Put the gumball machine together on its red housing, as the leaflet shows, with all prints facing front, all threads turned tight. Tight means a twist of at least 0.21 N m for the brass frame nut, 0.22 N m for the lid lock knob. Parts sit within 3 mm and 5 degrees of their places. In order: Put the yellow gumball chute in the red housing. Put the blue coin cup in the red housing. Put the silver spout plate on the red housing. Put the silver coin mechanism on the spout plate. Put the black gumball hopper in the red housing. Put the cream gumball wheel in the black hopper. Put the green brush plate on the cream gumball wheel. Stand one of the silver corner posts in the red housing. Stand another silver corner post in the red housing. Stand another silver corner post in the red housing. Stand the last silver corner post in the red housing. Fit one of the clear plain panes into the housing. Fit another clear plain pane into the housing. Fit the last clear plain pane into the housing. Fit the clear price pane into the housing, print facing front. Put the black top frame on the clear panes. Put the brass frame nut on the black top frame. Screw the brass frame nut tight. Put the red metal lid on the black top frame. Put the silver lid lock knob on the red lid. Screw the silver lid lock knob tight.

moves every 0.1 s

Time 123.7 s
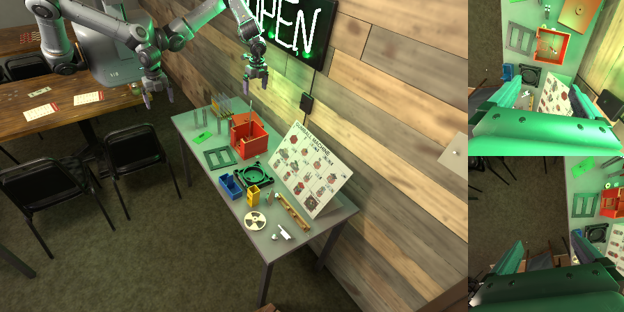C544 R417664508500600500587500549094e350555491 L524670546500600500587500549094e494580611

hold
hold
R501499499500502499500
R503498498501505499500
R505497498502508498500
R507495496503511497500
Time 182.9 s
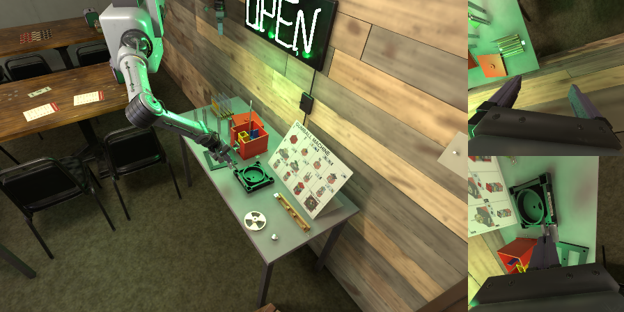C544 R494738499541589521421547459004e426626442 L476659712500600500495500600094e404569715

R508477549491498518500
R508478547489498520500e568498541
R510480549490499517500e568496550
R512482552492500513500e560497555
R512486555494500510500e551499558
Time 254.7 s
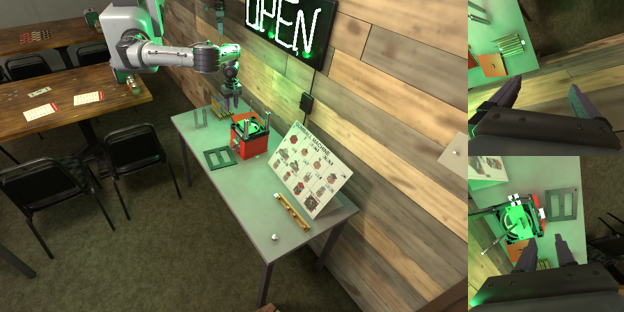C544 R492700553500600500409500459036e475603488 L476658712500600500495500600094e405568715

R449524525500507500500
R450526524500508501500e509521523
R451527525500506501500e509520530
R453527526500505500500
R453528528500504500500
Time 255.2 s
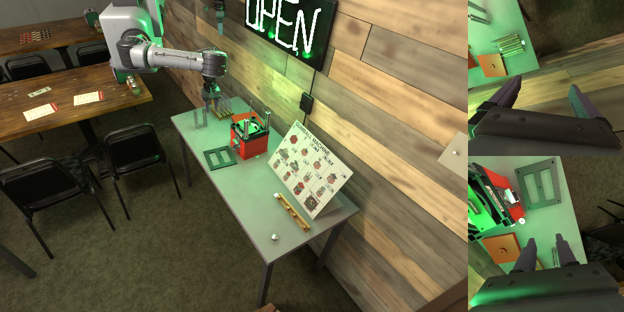C544 R465714567500600500404500471039e480615503 L476659712500600500495500600094e405568715

R454529528500503500500
R457529527500503500500
R461528524
R471524518501501500500
R483519511
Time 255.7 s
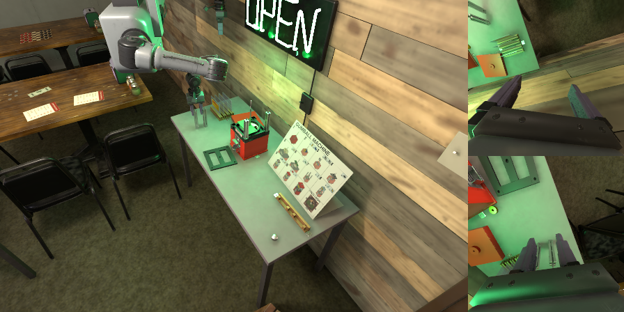C544 R443729581500600500403500475039e479632524 L476658712500600500495500600094e405568715

R493510504
R499503501
hold
hold
B500500501
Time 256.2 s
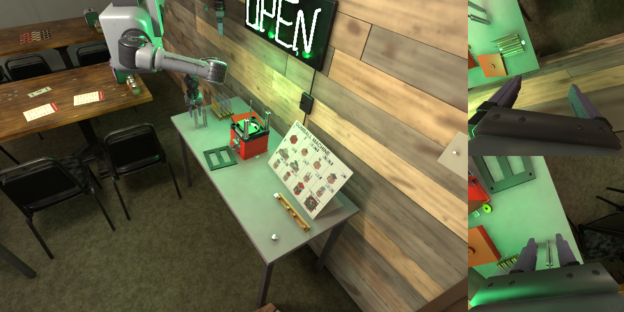C544 R442732582500600500403500475039e478634526 L476659712500600500495500600094e405568715

B503501509
B507503524
B512505540
B516506553
B519507562
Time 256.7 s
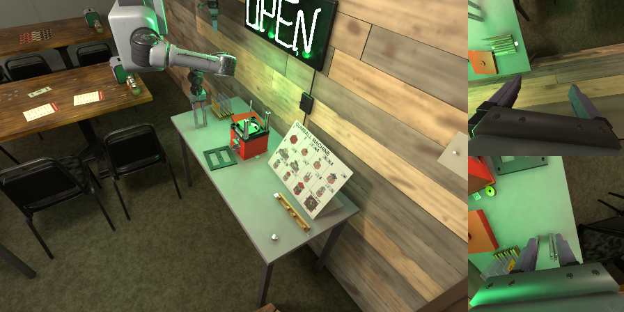C544 R447732593500600500407500462039e489634539 L463659726500600500481500598094e394568719

B520508566
B519508564
B517507558
B514505548
B510504534
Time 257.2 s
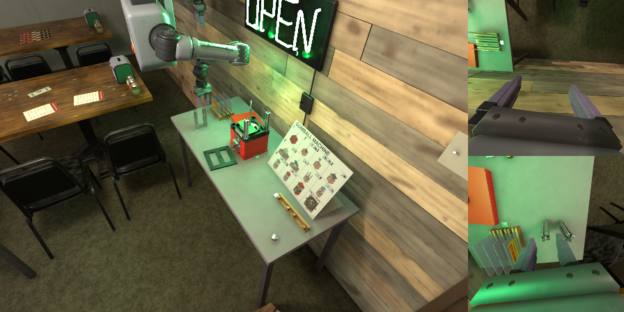C544 R452732611500600500418500443039e505634569 L438658745500600500461500592094e371568723

B506502517
hold
hold
hold
hold
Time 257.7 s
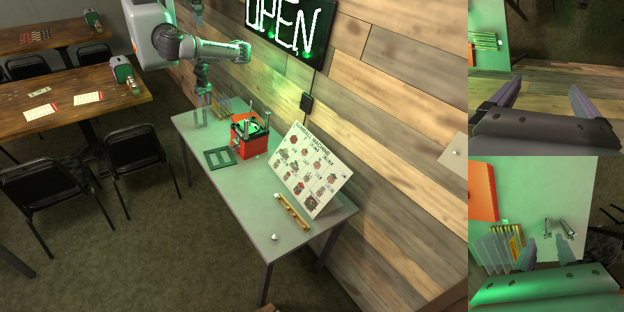C544 R452732613500600500419500442039e507634573 L437659746500600500459500591094e369568723

hold
hold
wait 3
R499508499500496500500
R498517499500493500500
R498524499500494500500
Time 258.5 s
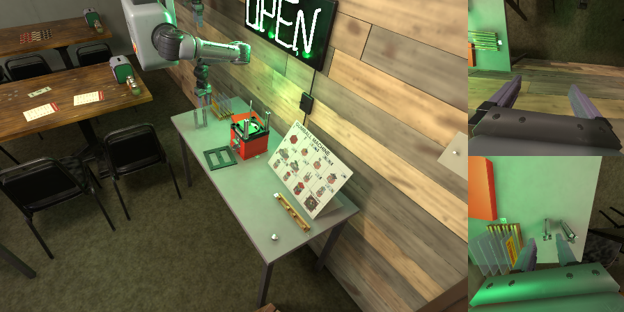C544 R451736612500600500422500437039e506636573 L437659746500600500459500591094e369568723

R499526500500496500500
R500524499
R500518500
R500510500
hold
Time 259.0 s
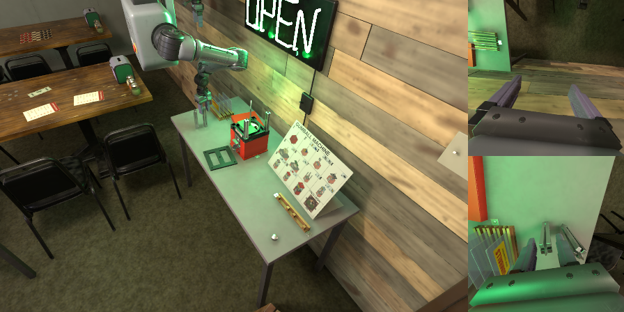C544 R451747612500600500424500434039e503643573 L437659746500600500459500591094e369568723

hold
R500500500500500500461
hold
hold
hold
hold
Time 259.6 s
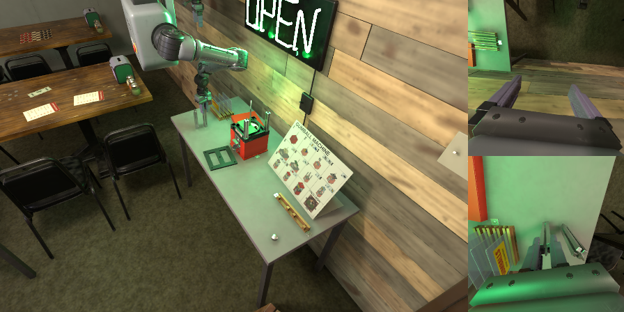C544 R451747612500600500424500434019e503643573 L437659746500600500459500591094e369568723

hold
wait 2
R501490499
R503480499
R514474497500501500500e512478493
R526470493500502500500
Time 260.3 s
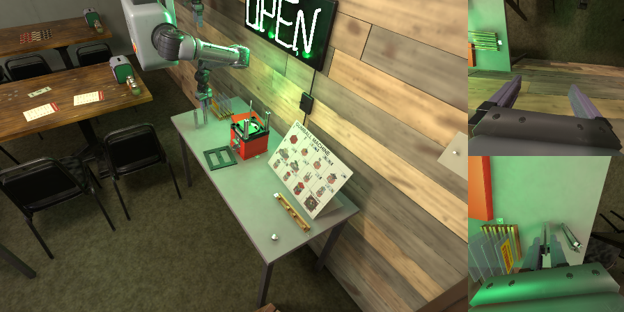C544 R453740612500600500424500435019e506638571 L436658746500600500459500591094e369568723

R537467489500503500500
R544466485500503500500
R547467483500504500500
R547468481499506500500
R547471480499507500500
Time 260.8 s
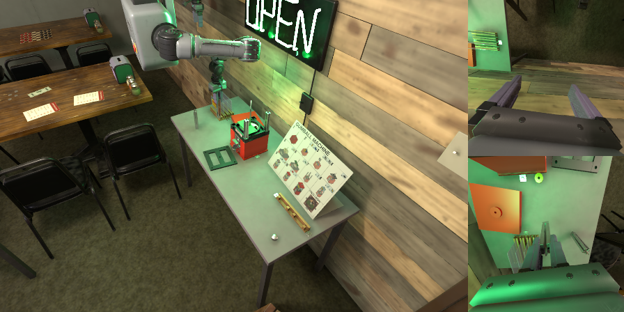C544 R477721603500600500419500441019e516620550 L437659746500600500459500591094e369568723

R549473479500508500500e505472455
R550475480500506500500e502474458
R552477481500503500500e499477460
R552478482500502500500
R553479482
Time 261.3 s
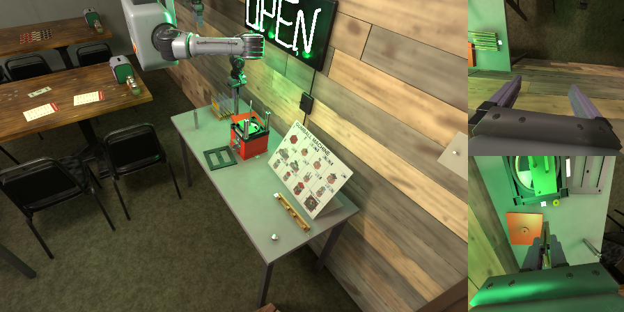C544 R502709593500600500414500448019e517607527 L437659746500600500459500591094e369568723

R551481482500502499500
R547485483
R535493487
R523501492
R511510497
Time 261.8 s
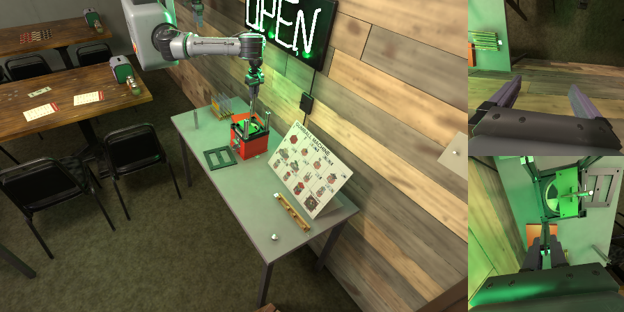C544 R526701584500600500413500450019e515604517 L437659746500600500459500591094e369568723

R503515499
R500510500
R500503500
hold
hold
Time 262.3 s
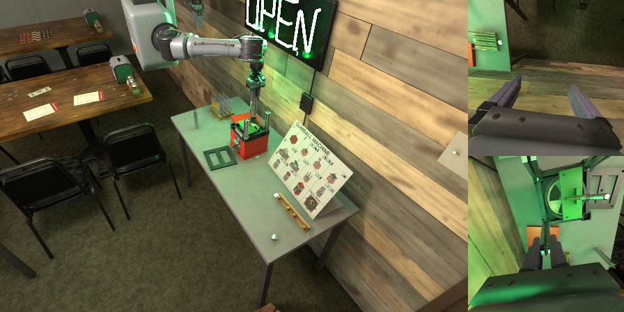C544 R528706584500600500413500450019e515606518 L437659746500600500459500591094e369568723

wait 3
R500501500
R500504500500501501500
R500505500
R500505500e500500503
R500505500e501499503
